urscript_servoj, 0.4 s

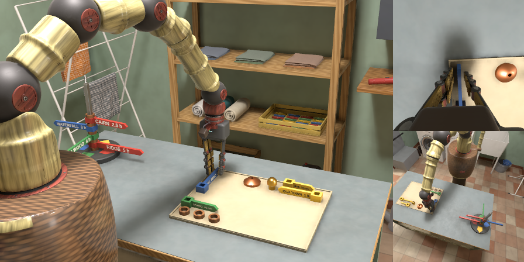R joints 28 57 26 59 0 37 -11, 653 -334 857, 0 0 -100, -29 -96 0, 29. Torso joints 402. Base. Camera -784 -541 1619, 90 17 -39, 17 -99 -4
servoj([0.4943, 0.9992, 0.4471, 1.0377, 0.0045, 0.6542, -0.1996])
rq_move(199)
set_torso([0.402])
set_base([0.000, 0.000, 0.0000])

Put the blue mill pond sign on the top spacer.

servoj([0.4936, 1.0085, 0.4487, 1.0330, 0.0048, 0.6464, -0.1991])
